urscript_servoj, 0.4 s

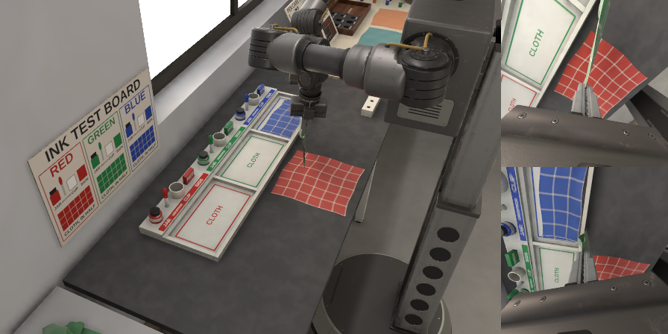R joints 87 29 -116 113 -65 -15 62, 442 -206 165, 3 1 -100, -94 -34 -4, 2. L joints 85 -9 -113 101 -70 -11 129, 378 -28 164, 3 1 -100, -94 -33 -3, 2. Torso joints 876. Base. Camera 67 1193 1075, 29 -70 -65, -92 -38 0
servoj([1.5185, 0.5063, -2.0239, 1.9740, -1.1267, -0.2567, 1.0826]) # right
rq_move(251) # right
servoj([1.4824, -0.1521, -1.9761, 1.7651, -1.2249, -0.1850, 2.2495]) # left
rq_move(251) # left
set_torso([0.876])
set_base([0.000, 0.000, 0.0000])

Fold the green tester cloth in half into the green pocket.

servoj([1.4966, 0.4548, -1.9912, 1.9008, -1.0934, -0.3600, 1.1505]) # right
rq_move(255) # right
servoj([1.5195, -0.0935, -2.0336, 1.7413, -1.2098, -0.2770, 2.0835]) # left
rq_move(253) # left
set_base([0.000, 0.000, 0.0005])
